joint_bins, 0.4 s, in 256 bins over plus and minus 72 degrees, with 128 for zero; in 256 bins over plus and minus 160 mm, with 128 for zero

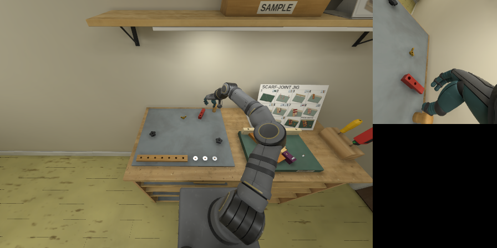R joints 39 64 68 63 -44 46 -46, 669 -3 1001, 22 -17 -96, 62 79 0, 38, tips 12 14 105, 20 65 105, 5 65 105. Torso joints 574. Base. Head 0 49. Camera 18 158 1544, 66 0 -75, 0 -100 0

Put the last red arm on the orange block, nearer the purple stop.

107 147 131 96 130 138 99 122 128 128 128 128 128 128 128 128 128 128 128 128 128 128 128
